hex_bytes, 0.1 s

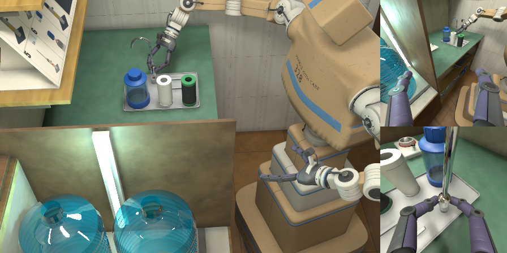R -190 1383 1561, -47 61 -64, -79 3 61, 16, tips 0 -16 145, 0 17 146. L 234 1188 907, -65 41 64, 70 -1 71, 126, tips 0 75 146, 0 -74 147. Base. Camera 1463, -2 75 66, 100 3 0

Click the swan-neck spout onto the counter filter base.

7E67C17717A2800847FCB800800800800800800800800800800800800000800800800800800800800800800
